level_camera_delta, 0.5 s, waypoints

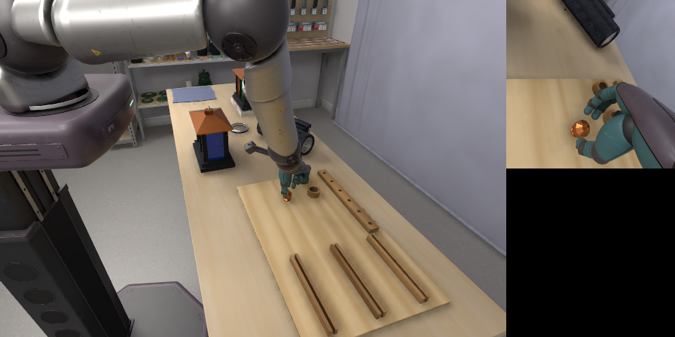R 110 528 662, 0 100 0, 43 0 90, 37, tips 15 21 124, 23 72 125, 6 73 125, -10 40 66, -21 39 60. Base. Camera 578, 0 56 83, 100 -1 0

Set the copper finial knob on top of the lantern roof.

R500517500500500500494t500505500i500496500m500496500r500500500l501500500 B500500500
